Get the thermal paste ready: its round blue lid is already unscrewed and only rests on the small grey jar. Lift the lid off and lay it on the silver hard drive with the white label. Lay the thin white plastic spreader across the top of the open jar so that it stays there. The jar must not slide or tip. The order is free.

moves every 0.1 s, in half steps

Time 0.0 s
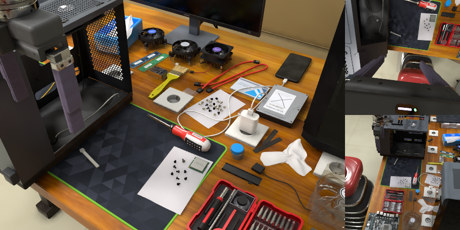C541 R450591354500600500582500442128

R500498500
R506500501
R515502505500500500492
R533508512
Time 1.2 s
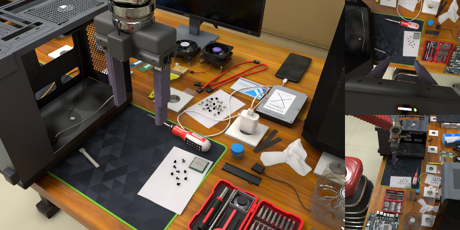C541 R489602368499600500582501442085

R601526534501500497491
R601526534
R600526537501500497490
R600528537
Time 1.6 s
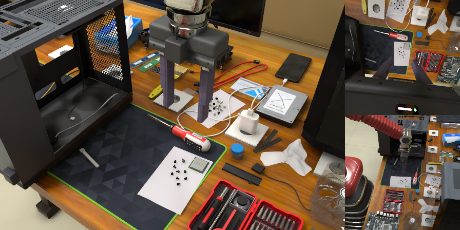C541 R510608375499600500582501442066

R600530537501500497490
R597538534
R590550531502500499491
R579566529
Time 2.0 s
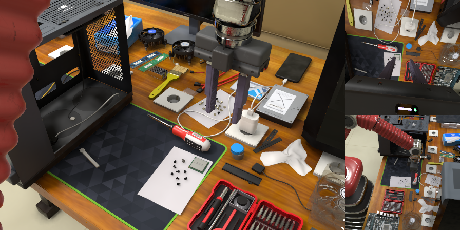C541 R530618382499600500582501442049

R564580524501500497495
R546584516
R527578509
R513560506
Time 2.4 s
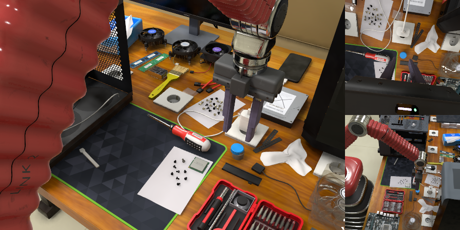C541 R538635385500600500582500442044

R504540502
R500520500
hold
hold
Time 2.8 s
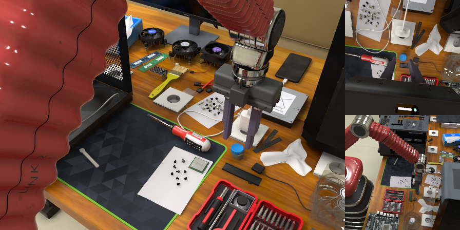C541 R539639385500600500582500442044

hold
R500498500
hold
hold
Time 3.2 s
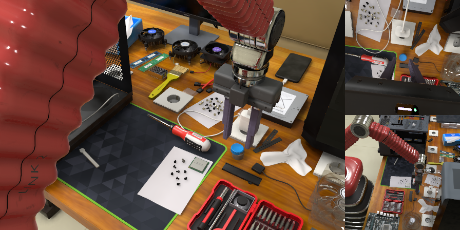C541 R539639385500600500582500442044

R500496500
hold
hold
hold
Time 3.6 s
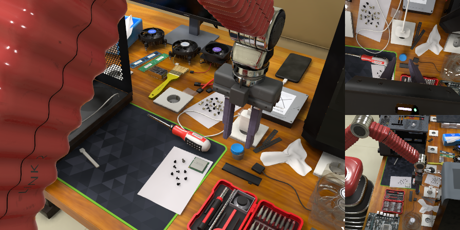C541 R539639385500600500582500442044

R500500500
R501506502
R502514503
R503520505
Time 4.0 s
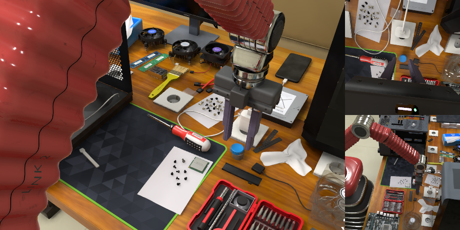C541 R539641386500600500582500442044

R502522503
R501522502500498500500
R500516500
R500510500
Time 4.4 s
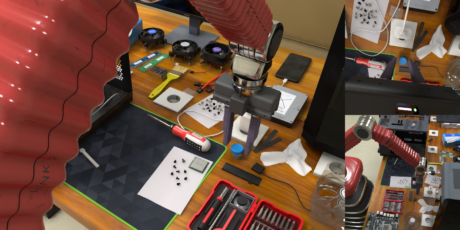C541 R540645386500600500582500443044

hold
hold
R500496500500500500460
R500498500500500500460
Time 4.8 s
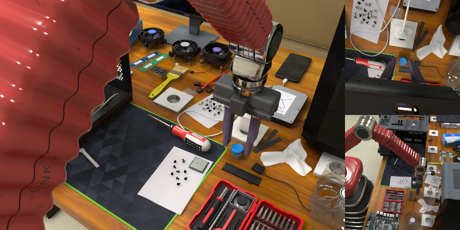C541 R540646386500600500582500443044

R500498500500500500460
R499498498500500500460
R499496498500500500467
hold
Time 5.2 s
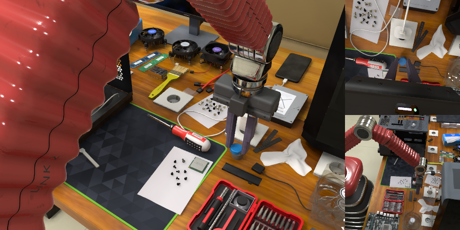C541 R540646386500600500582500443028

R500498500
hold
hold
hold
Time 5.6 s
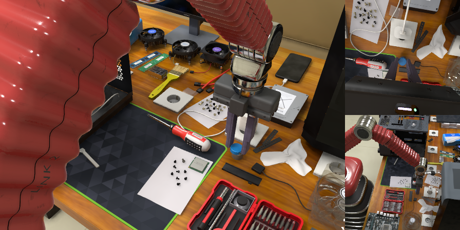C541 R540646386500600500582500443028

R499500498
R499506498
R499512498
R500516496
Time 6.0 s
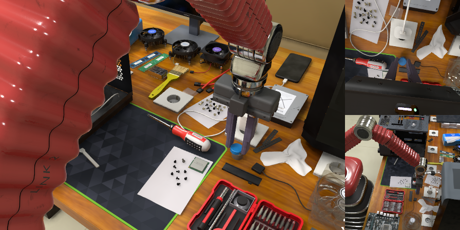C541 R540646386500600500582500443028

R500518496499500498500
R500520496
R500520496496500498500
R500520496496500498500
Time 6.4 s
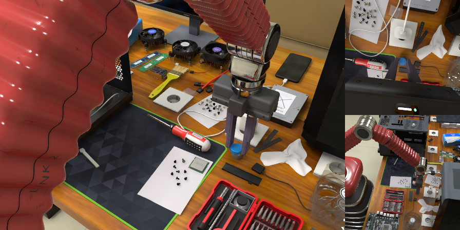C541 R540646386502600499582498443028

hold
R500520496498500497500
hold
R500520496496500498500
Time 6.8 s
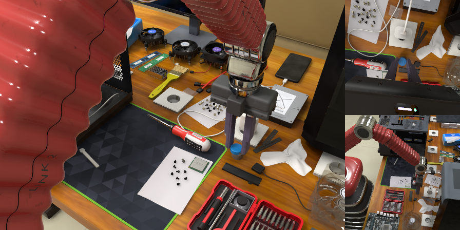C541 R540646386503600498582496443028

R500522496496500498500
hold
R500522496498500497500
hold
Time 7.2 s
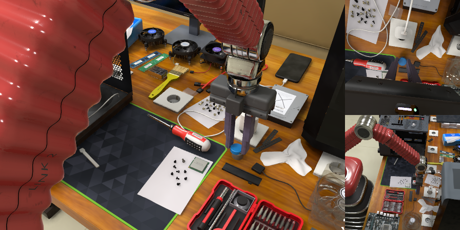C541 R540646387505600497582494443028

R500520496496500498500
R500520496496502498500
R499522494497502495500
R499522494497500495500
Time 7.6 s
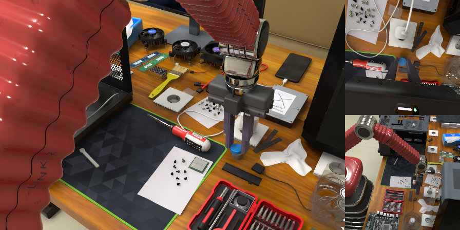C541 R540646386508600496582491443028

hold
R500520496496500498500
R501522494496500498500
R501522494496500498500
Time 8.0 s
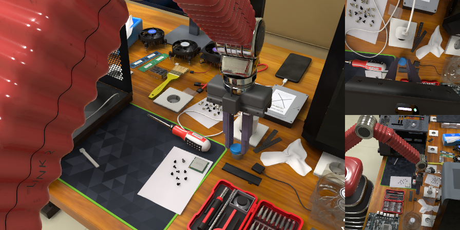C541 R540646387509599495582490443028

R501522494496500498500
R501522494495500496500
hold
R500520493497500495500
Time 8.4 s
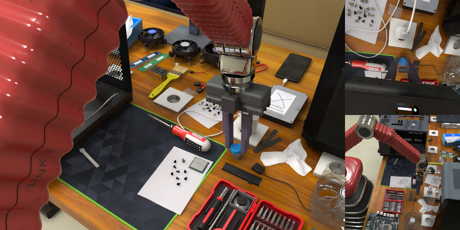C541 R540646387510599493582488444028

hold
R501522494495500496500
hold
R501522494495502496500
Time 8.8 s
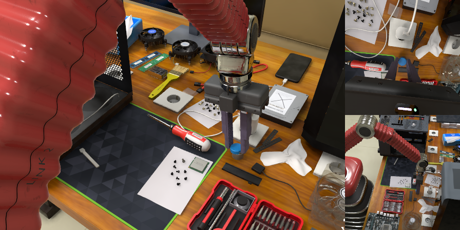C541 R540646387512599491581485444028

hold
R500520493497500495500
hold
R501522494495500496500
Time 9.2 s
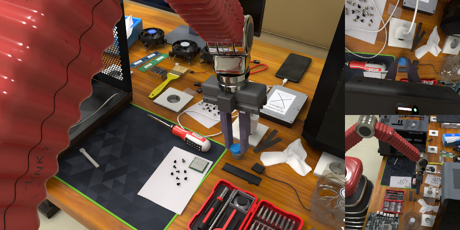C541 R540646387515598491581482444028

hold
R501522494495500496500
hold
R500520493498500497500
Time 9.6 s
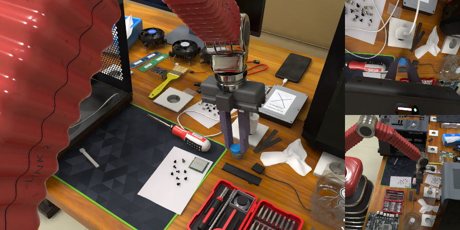C541 R540646387517598489581480444028

R500522493498500497500
R501522494495500496500
R501520494495502496500
hold
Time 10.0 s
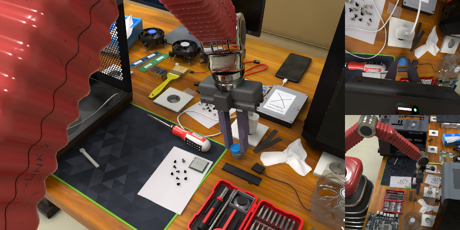C541 R540646386519597487580477444028

R501522494498500497500
R501520494495500496500
hold
R501522494498500497500
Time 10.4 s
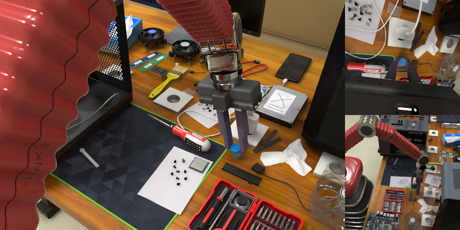C541 R540646386521597486579475445028

R501522494498500497500
R501520494495500496500
hold
R501520494498500497500
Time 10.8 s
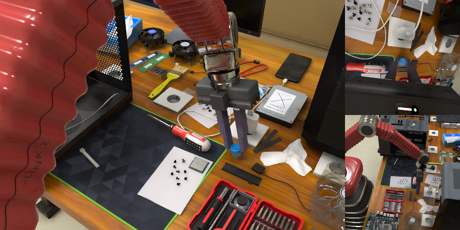C541 R540646386523596484579472446028

R501520494498502497500
R501520494497502495500
R501522494496500498500
R501520494496500498500
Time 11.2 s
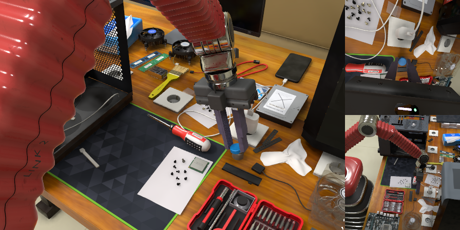C541 R540646386526595482578469446028

R501520494496500498500
R501520494498500497500
R502520496498500497500
R502520496498500497500
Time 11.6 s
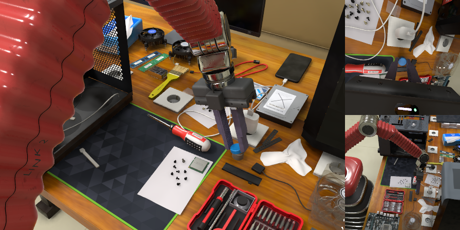C541 R540646386528594480577465446028

R501520494498500497500
R500520496
R500520496497500499500
R500520496496500498500
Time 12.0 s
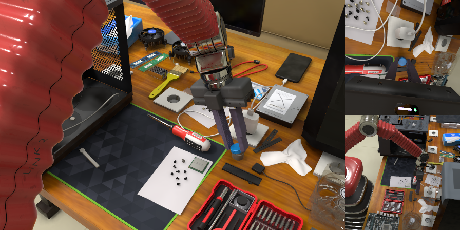C541 R540646386531593479576463447028

hold
R500522496497500499500
R501522494497500499500
R500520496498500497500
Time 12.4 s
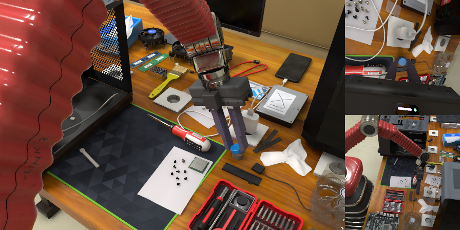C541 R540646386533592477575460448028

R501520494498500497500
hold
R501520494497500499500
hold
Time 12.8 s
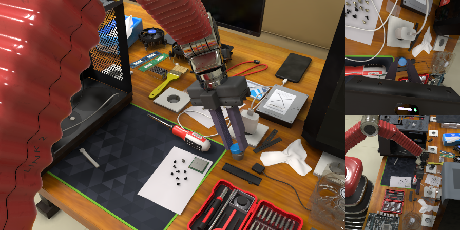C541 R540646386535590476574457449028

hold
R501520494501500502500
hold
hold
hold
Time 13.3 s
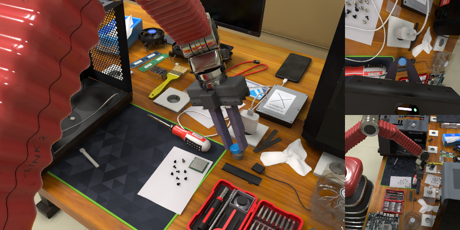C541 R539646387535590476574457448028

R502514496
R502508496
R502504499
R502498499
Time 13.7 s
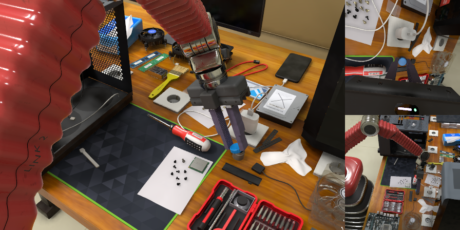C541 R539646387535591476574458448028

R502494499
R502488499
R500482500
R500480500
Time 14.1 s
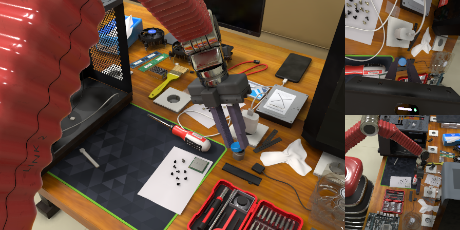C541 R540645387535591476575458448028

R500486500
hold
hold
hold
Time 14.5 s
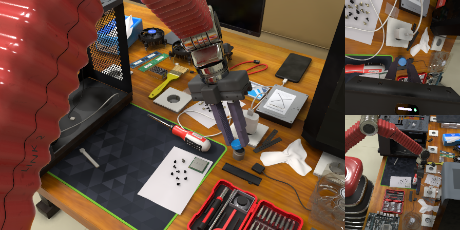C541 R540643387535591476575458448028

R500492500502504499500
R501484502504508500500
R502474503510514501500
R503464505513518502500
